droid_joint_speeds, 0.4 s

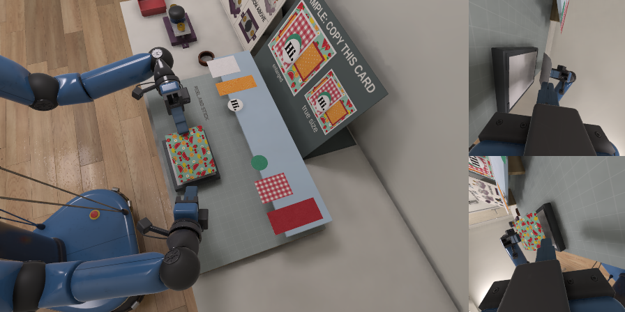R joints 13 13 97 58 -97 19, 555 -134 943, 26 81 -53, -16 -50 -85, 0. L joints 4 23 72 79 -94 5, 579 34 965, 3 -98 -19, 0 -19 98, 0. Torso joints 672. Base. Camera 561 -385 1630, 17 41 -90, 95 -32 3

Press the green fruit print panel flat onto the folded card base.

[0.00, 0.00, -0.01, 0.00, 0.00, 0.00, 1.00, 0.00, 0.02, -0.06, 0.01, -0.04, -0.03, 1.00, 0.000, 0.000, 0.000, 0.000]
